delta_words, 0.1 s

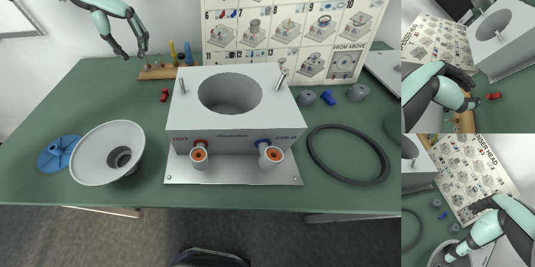R 350 65 166, 0 100 0, -29 0 96, 81, tips 13 -10 103, 18 89 104, 3 90 105. L -157 146 313, 0 100 -1, -96 0 -28, 19, tips 13 -24 104, 20 -54 105, 5 -57 105. Base. Camera 285, -6 83 56, 100 7 0

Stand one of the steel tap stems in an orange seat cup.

R right 0t500500500i500500500m500500500 L left 19 down 6 away 49 ccw 8 close 1t500501500i500499500m500501500 B500500500
